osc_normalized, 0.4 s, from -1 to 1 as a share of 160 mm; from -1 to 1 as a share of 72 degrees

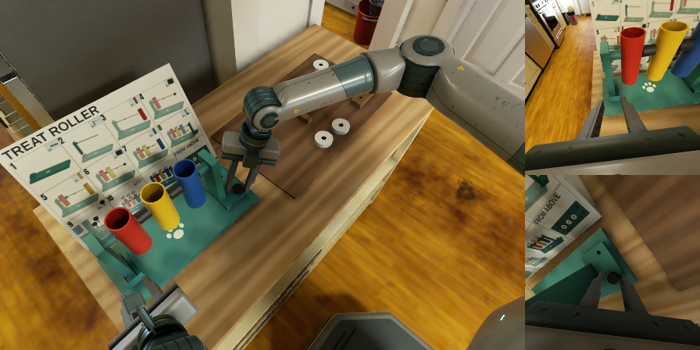R 689 -15 919, 8 29 -95, -68 -68 -27, 38. L 627 314 988, 74 -1 -67, -1 -100 0, 40. Base. Camera 358 244 1623, 37 -40 -84, -73 -68 0

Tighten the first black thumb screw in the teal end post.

[-0.005, 0.001, 0.000, -0.050, -0.180, 0.593, 0.41, 0.000, 0.000, 0.000, 0.000, 0.000, 0.000, 0.38, 0.000, 0.000, 0.000]
